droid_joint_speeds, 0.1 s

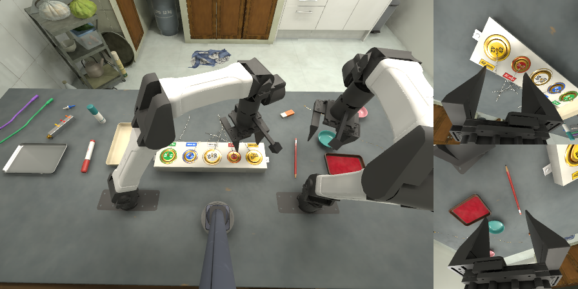R joints -12 -17 114 83 89 9, 210 -322 145, 2 1 -100, 36 93 1, 75. L joints 62 38 59 84 90 86, 219 -97 101, 0 2 -100, -40 92 1, 75. Camera -92 1 629, 51 1 -86, 2 -100 0

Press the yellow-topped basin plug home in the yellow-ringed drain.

[0.00, 0.00, 0.00, 0.00, 0.00, 0.00, 0.00, -0.36, -0.43, 0.38, 0.02, -0.01, -0.61, 0.00]
